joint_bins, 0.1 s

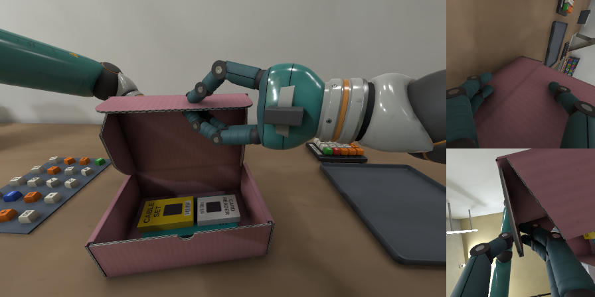R joints 42 50 -53 122 -154 12 38, 430 34 217, 44 90 -7, -12 -2 -99, 0, tips 0 -11 145, 12 4 145, -12 7 146. L joints 77 43 -83 62 -34 65 -89, 507 58 88, -23 -75 -62, -7 -62 78, 94, tips 0 56 145, 12 -55 147, -12 -55 146. Torso joints 488. Base. Head 0 28. Camera 199 0 274, 88 0 -47, 0 -100 0

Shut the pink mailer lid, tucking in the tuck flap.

126 128 128 128 127 127 127 5 128 126 128 128 129 128 128 129 128 128 129 128 130 127 126 126 192 128 128 128 128 128 128 128 128 128 128 128 128 128 128 128
